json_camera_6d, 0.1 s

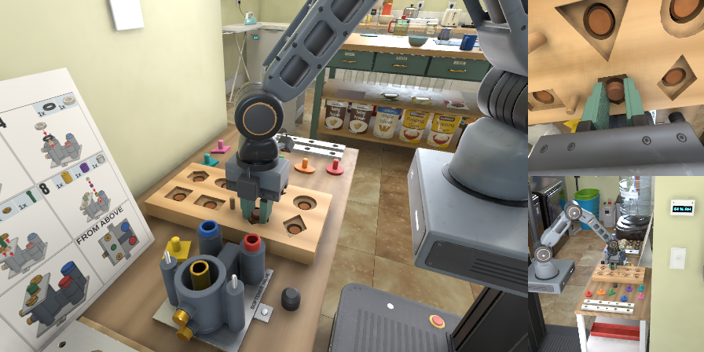R -12 63 513, -2 84 54, 93 21 -30, 22. Base. Camera 380, 2 -84 -54
{"arm": {"position": [-0.012, 0.063, 0.513], "rotation": [0.366, -0.495, 0.788, 0.930, 0.209, -0.301], "gripper": 0.022}, "base": [0.000, 0.000, 0.000]}

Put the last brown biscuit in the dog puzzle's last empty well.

{"arm": {"position": [-0.012, 0.062, 0.514], "rotation": [0.366, -0.495, 0.788, 0.930, 0.209, -0.301], "gripper": 0.027}, "base": [0.000, 0.000, 0.000]}
